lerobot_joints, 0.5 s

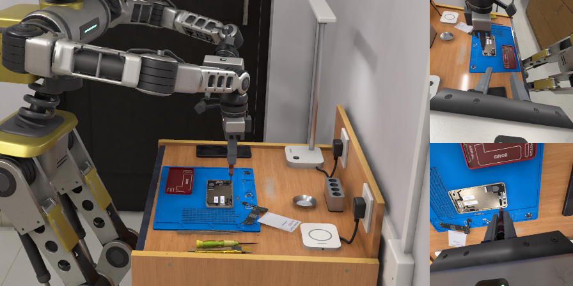R joints 84 -1 -105 66 -90 74 -129, 466 54 81, 0 0 -100, -30 95 0, 11. L joints 34 75 -44 105 -53 67 -78, 380 235 184, 0 -80 -60, -100 0 0, 40. Torso joints 389. Base. Camera 797 -1607 825, -20 90 -38, 97 23 3
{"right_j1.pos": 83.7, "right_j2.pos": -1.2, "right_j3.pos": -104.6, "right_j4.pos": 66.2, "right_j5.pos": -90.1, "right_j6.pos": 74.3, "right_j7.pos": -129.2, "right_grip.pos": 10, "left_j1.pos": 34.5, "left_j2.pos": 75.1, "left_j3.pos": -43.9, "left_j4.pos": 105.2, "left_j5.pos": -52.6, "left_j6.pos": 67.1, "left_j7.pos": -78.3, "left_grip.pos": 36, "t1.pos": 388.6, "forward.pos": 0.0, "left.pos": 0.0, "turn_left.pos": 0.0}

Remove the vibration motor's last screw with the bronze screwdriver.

{"right_j1.pos": 83.9, "right_j2.pos": -1.1, "right_j3.pos": -104.4, "right_j4.pos": 66.6, "right_j5.pos": -90.0, "right_j6.pos": 74.5, "right_j7.pos": -135.5, "right_grip.pos": 0, "left_j1.pos": 34.5, "left_j2.pos": 75.1, "left_j3.pos": -43.9, "left_j4.pos": 105.3, "left_j5.pos": -52.6, "left_j6.pos": 67.1, "left_j7.pos": -78.3, "left_grip.pos": 36, "t1.pos": 388.5, "forward.pos": 0.0, "left.pos": 0.0, "turn_left.pos": 0.0}
